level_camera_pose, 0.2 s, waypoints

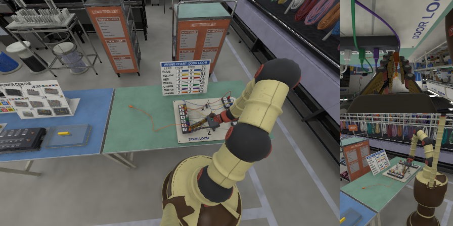R 168 811 385, -84 54 -10, 12 0 -99, 12. Base. Head -13 57. Camera 895, 0 84 54, 100 0 0
R542703346416554490512500401012 B500500500 E500500

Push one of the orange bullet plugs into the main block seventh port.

R541702349416554490512500401000
